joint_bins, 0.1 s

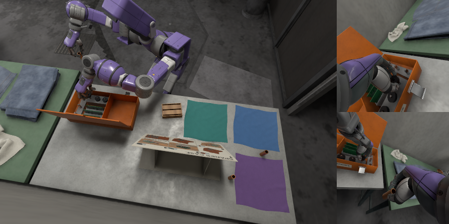R joints 146 75 -69 129 -91 98 -125, 429 -265 182, 0 0 -100, 100 -5 0, 12, tips 15 32 124, 23 58 125, 6 60 126, -10 43 56. L joints 132 10 -79 91 60 -91 71, 574 -82 92, 0 0 -100, -99 12 0, 22, tips 15 -29 124, 24 -65 125, 6 -66 126, -10 -43 56. Torso joints 270. Base. Camera 754 622 955, -37 -27 -89, -59 80 1

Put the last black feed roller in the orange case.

128 128 128 128 128 128 128 0 128 128 128 128 128 128 128 128 128 128 128 128 128 128 128 128 128 128 128 18 128 128 128 128 128 128 128 128 128 128 128 128 128 128 128 128
